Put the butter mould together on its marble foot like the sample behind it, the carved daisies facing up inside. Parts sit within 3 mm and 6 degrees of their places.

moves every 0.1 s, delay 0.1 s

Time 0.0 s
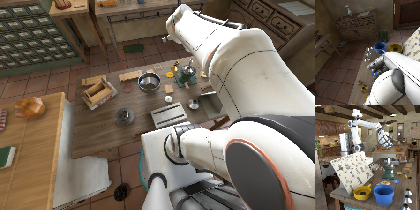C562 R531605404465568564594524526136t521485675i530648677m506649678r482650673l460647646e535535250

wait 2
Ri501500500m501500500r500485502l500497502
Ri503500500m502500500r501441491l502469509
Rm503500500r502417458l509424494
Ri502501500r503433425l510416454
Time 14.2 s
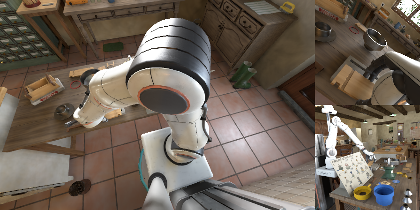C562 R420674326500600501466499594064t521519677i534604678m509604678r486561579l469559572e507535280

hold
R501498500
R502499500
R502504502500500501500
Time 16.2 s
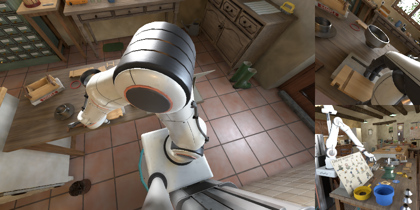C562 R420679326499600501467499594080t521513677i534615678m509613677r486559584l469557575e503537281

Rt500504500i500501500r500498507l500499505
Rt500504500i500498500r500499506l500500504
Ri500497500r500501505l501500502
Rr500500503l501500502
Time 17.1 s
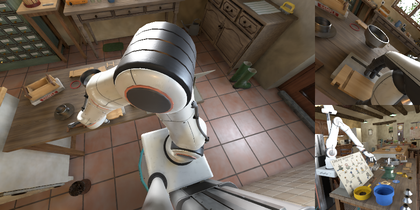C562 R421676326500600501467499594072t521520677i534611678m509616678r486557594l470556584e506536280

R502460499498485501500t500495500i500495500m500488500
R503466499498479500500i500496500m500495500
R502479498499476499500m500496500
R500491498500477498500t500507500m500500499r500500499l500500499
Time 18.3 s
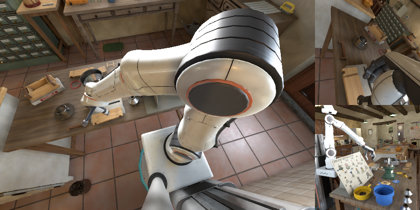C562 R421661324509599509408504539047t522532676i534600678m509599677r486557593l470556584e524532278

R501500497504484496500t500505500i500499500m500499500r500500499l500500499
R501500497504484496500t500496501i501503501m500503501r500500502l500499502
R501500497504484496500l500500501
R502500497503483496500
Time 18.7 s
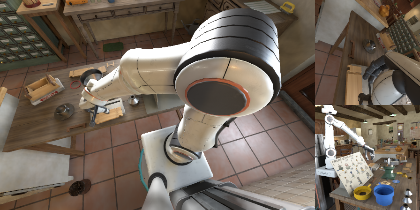C562 R421661323512597519401509513045t522533676i534600678m509600678r486557594l470555585e523532278

R502500497503482495500i500501500
R502500497504481495500
R502500497504480495500
R502500497503479496500
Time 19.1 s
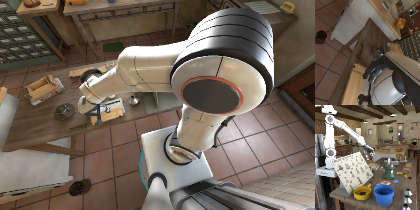C562 R422661322512595529403517485047t522532676i534601678m509600678r486557594l470556585e522532279

R502500498503478496500
R502500498503476495500
R503499497504474495500
R504500498504473495500
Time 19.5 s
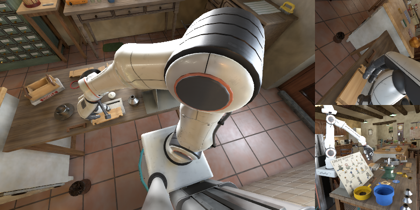C562 R422661322507593536413524456047t522532676i534601678m509600678r486557594l470556585e520533280

R503500498503472494500
R503501498503471494500
R503502499503471494500
R504504499503471493500
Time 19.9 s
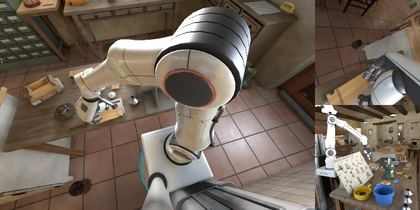C562 R422661321497590543442533426047t522532676i534601678m509600678r486557594l470556585e516533282

R503505499503472492500
R503507499503472491500
R503508500503472490500
R502510500502472489500
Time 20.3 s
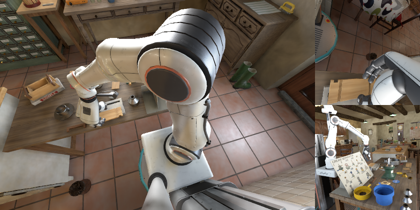C562 R423664320487589543489542410047t522532677i534601678m509600678r486557594l470556585e508536285

R502511500502472488500
R502511500502477490500
R501509500501483492500
R501505500501490494500
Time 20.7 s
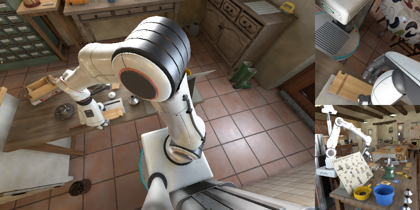C562 R423668319485590540524543413047t522532676i534601678m509600678r486557594l470556585e498539288

hold
hold
hold
R501509502
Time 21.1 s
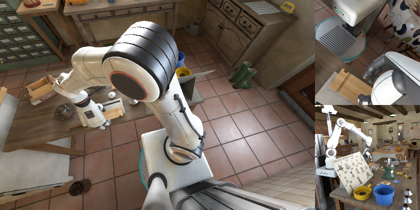C562 R423669320486591540531542415047t522532677i534601678m509600678r486557594l470556585e497540288

R500519503500500501500
R501521500505500502500
R503517496510500504500
R503512495510499504500
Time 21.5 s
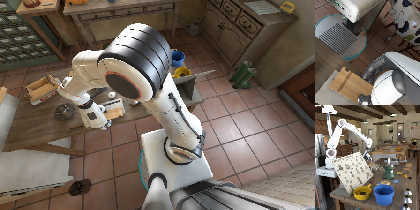C562 R423677320485588545530547417047t522532677i534601678m509600678r486557594l470556585e495541288

R502508498507499504500
R500505503
R499503507501500501500
R497501509
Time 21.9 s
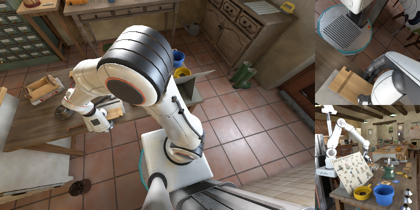C562 R423680321481583552528556422047t522532677i534601678m509600678r486557594l470556585e494541287

R497499510
R498499509
R499499506
hold
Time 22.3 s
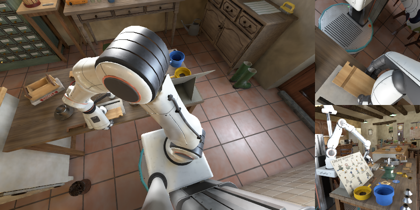C562 R421680325481583552528556422047t522532677i534601678m509600678r486557594l470556585e493542288

hold
R501498500
hold
R501499500
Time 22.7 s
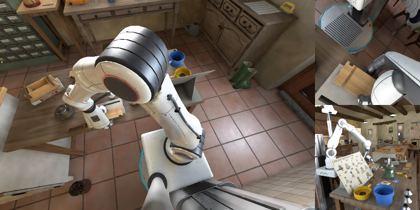C562 R421680325481583552528556422047t522532677i534601678m509600678r486557594l470556585e493542288

Rt500503500m500497500
Rt500505500m500495500
R501499499m500495500
Rt500504500m501500500
Rt500504500m500501500
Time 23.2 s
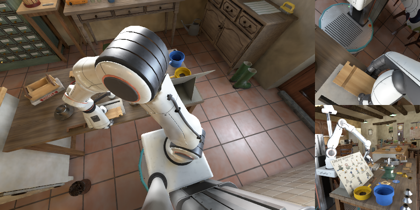C562 R421680325481583552528556422041t522537676i534601678m509597678r486557594l470556585e493542288

hold
Rt499503500
Rt500501500i500498500m500498500
R501499500t500507498i499495499m500495498r500500497l500500497
Rt501514496i499491498m500492497r500500496l501500496
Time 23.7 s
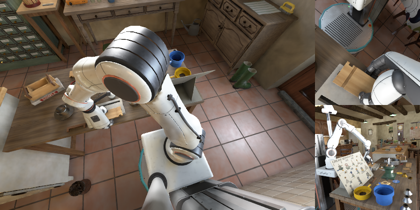C562 R421680325481583552528556422034t521542676i533599678m509596678r486557592l470556583e493542288

Rt501515496i499492498m500492497r500500496l501501496
R501498499t501508498i500495499m500494498r500500496l501501496
R502497498t501503500i500498500m500495499r500500496
R502495497i500498500r500501496l500501497
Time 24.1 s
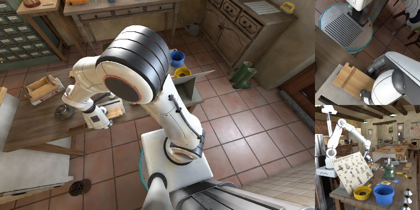C562 R422679325481583553528556422026t522547675i533595677m509593677r486557587l470557579e494541288

R502494497t500503500i500498500m500497500l500501497
R501493498t500506499i500497500m500497500r499501497
R501492499t500507498i499496499m500496499r499502498
R501491499t500507498i499496499m500495499r499502498l500501499
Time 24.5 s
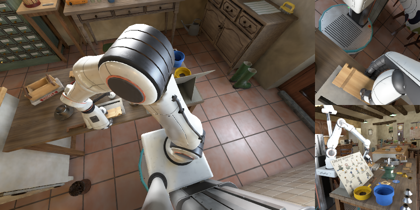C562 R422676324481583552528556422018t522552674i533592677m509590677r486558584l470558576e496540287

R501490500t500506499i500496500m500495499r500502498l500501498
R500490502t501505499i500497500r500501498
R500490503t501506498i500497499m499495498r500501498
R500489504t501507498i500496499m499494498r500501498l500500499
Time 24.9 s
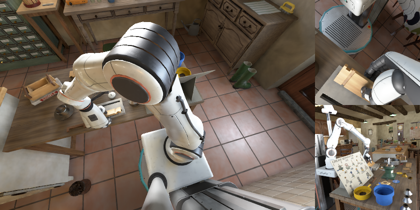C562 R422672324481583552528556422010t522556673i533588676m509587676r486560581l469559574e498539286

R499488504
R499492503t500506499l500500499
R500497501i499496499m500496499r499501499
Rt500507498m500495499
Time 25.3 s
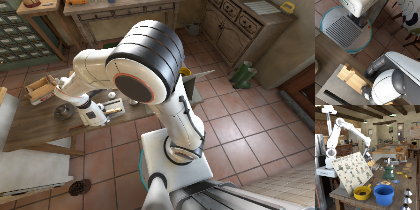C562 R421669325481583552528556422008t523556674i533587676m508585676r486561580l468559573e499539286

Rt500508497i499496499
R501497500
R501487501500503503500i500495499m500495498
R501477501499508506500t499508497
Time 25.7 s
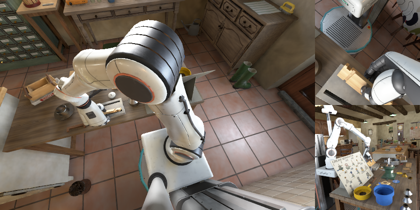C562 R421667326481583553526556421008t523557674i533586676m509585677r485561580l468559573e501538286

R500472502496516509500
R499473504493522512500t499509497
R499477506491525512500
R499482506491525511500
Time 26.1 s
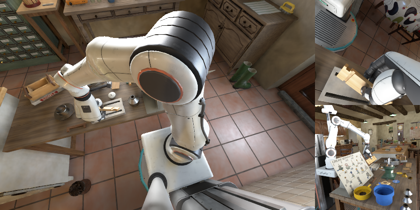C562 R421656327484585550492550414008t522556674i533586676m509585677r485561580l468559573e511535284

R498487506491526510500
R498490506490526510500
R499494506490526509500
R499496507491526507500
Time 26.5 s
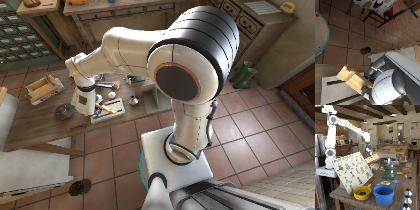C562 R420652329490590543451533419008t522556674i533586676m509585677r485561580l468559573e516534284

R498498507491527507500
R498499507491526507500
R498498507492527506500
R498498508493528505500
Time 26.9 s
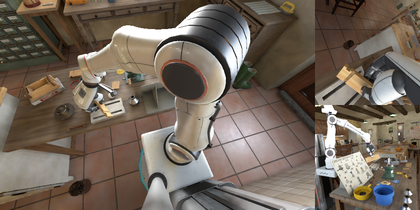C562 R419652332498595532419517444008t522556674i533586676m509585677r485561580l468559573e518533283

R498499508494527505500
R498499508495527505500
R498499508497526505500
R497498508498524505500
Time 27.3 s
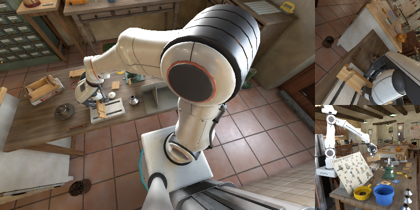C562 R417652335504597523402508481008t522556674i533586676m509585677r485561580l468559573e520533282

R498499507499522504500
R498499507499520504500
R498499507499518504500
R498499508499517504500
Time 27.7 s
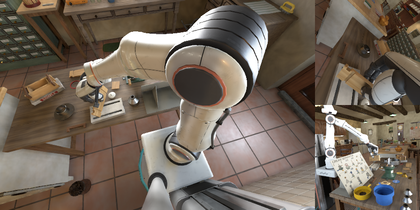C562 R416652339504598518401502513008t522556674i533586676m509585677r485561580l468559573e521532281

R498499508497516504500
R498499508496516504500
R499499510495517503500
R498499510493518501500
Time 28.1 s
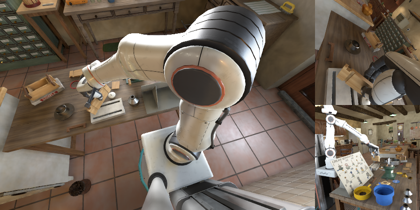C562 R415652342503599510408499538008t522556674i533586676m509585677r485561580l468559573e520533282

R498500511490520499500
R497502513489522497500
R497507513489524494500
R497511512489525492500
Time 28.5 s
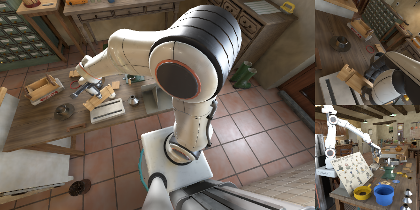C562 R413654346507599491426511566008t522556674i533586676m509585677r485561580l468559573e513535286

R497517511490526490500
R497520510492525490500
R498518507495520491500
R499513504497513493500
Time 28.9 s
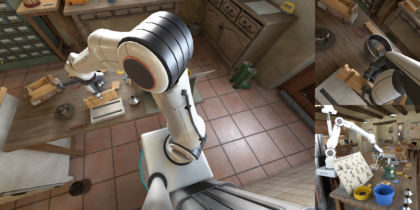C562 R413662350515595474456530585008t522556674i533586676m509585677r485561580l468559573e500540293

R500506501499506496500
hold
hold
R501499499
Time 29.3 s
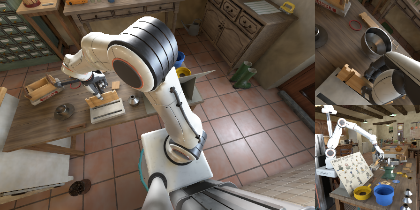C562 R412664350517595472462532587008t522556674i533586676m509585677r485561580l468559573e497542295

hold
R501502498501501501500
R501506495503502501500
R501507494503502500500
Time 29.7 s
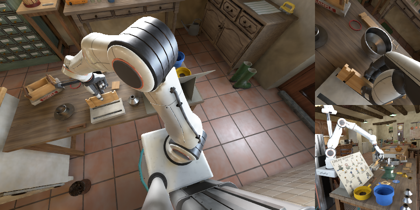C562 R412665349516595474463530588008t522556674i533586676m509585677r485561580l468559573e497541294

R500505496502501499500
R500505499
R500505500
R501504500
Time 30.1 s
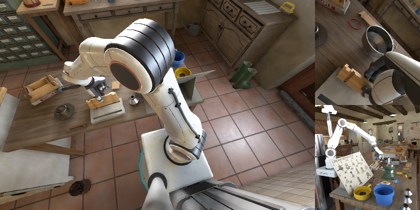C562 R412668348516596475464529589008t522556674i533586676m509585677r485561580l468559573e495542294

R501502500501501501500
R500501499502502501500
R498500498
R499501499500500502500
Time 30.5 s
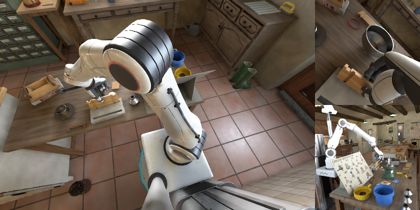C562 R411669348515596477466527590008t522556674i533586676m509585677r485561580l468559573e495542294

R501502501499500504500
R503502500500499505500
R504501498504498505500
R504499495508498505500
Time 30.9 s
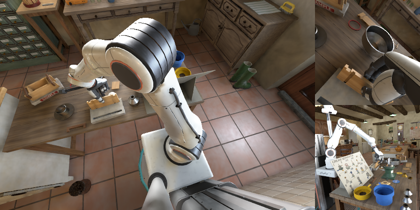C562 R412671349509597479463523590008t521556674i533586676m509585677r485561580l468559573e497541293

R504498491510500504500
R505499490509500504500
R505501491507500503500
R504503493505500502500
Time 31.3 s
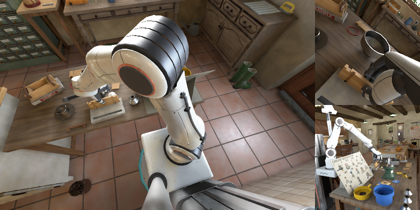C562 R413670346504600492461509592008t521556674i533586676m509584676r485561580l468559573e501538289

R503503494504500501500
R503502496503500501500
R502501497
hold
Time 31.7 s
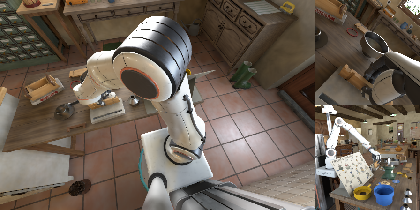C562 R414672345502600496461504592008t521556674i533586676m509584676r485561580l468559573e502538287

R501500499
hold
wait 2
Rt500505498i499497499m500497499
R501498500t500501500i500499500m500499500
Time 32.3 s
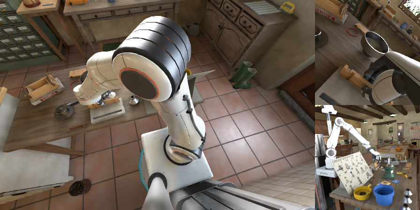C562 R414672344502600496461504592008t521556674i533586676m509584676r485561580l468559573e501538287

Rt500499500i500501500m500501500
Rt500499500i500502500m500502500
Rt500498500i500503500m500503500
Rt500498500i500503500m500503500
